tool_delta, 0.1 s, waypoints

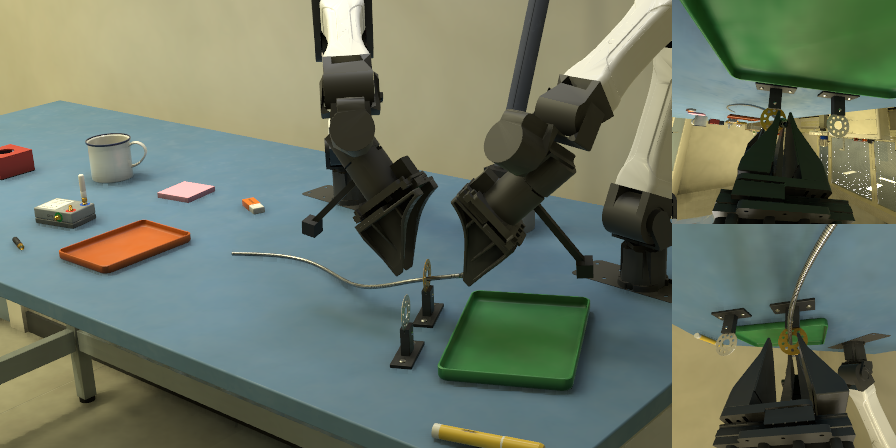R 53 559 1392, 52 78 -36, 39 15 91, 34. L 146 567 1355, -71 68 17, -30 -7 -95, 11. Camera 634, -2 34 94, 100 6 0

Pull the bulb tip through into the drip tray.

R502479427501499500499 L544499473503500499490
